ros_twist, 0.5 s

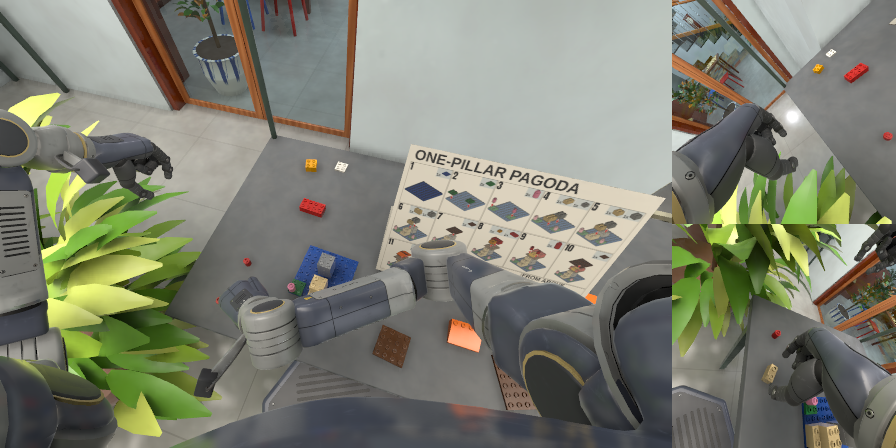R 251 152 55, 0 0 -100, 75 66 0, 32, tips 15 14 124, 15 79 125, 6 43 74, -10 40 66, -22 39 59. L 493 301 203, 1 0 -100, -86 51 -1, 23, tips 15 -20 124, 15 -73 125, 6 -44 74, -10 -40 66, -21 -39 60. Base. Camera 100 -6 643, 51 -6 -86, -12 -99 0

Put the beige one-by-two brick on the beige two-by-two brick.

right_twist: {linear: {x: 0.001, y: 0.001, z: -0.053}, angular: {x: 0.00, y: 0.01, z: -0.04}}
right_gripper: {position: 0.020}
right_thumb: {thumb_x: 0.000, thumb_y: 0.018, thumb_z: 0.000}
right_index: {index_x: 0.000, index_y: -0.017, index_z: 0.000}
right_middle: {middle_x: 0.000, middle_y: 0.000, middle_z: 0.000}
right_ring: {ring_x: 0.000, ring_y: 0.000, ring_z: 0.000}
right_little: {little_x: 0.000, little_y: 0.000, little_z: 0.000}
left_twist: {linear: {x: 0.000, y: 0.000, z: 0.000}, angular: {x: 0.00, y: 0.00, z: 0.00}}
left_gripper: {position: 0.023}
left_thumb: {thumb_x: 0.000, thumb_y: 0.000, thumb_z: 0.000}
left_index: {index_x: 0.000, index_y: 0.000, index_z: 0.000}
left_middle: {middle_x: 0.000, middle_y: 0.000, middle_z: 0.000}
left_ring: {ring_x: 0.000, ring_y: 0.000, ring_z: 0.000}
left_little: {little_x: 0.000, little_y: 0.000, little_z: 0.000}
cmd_vel: {linear: {x: 0.000, y: 0.000}, angular: {z: 0.000}}
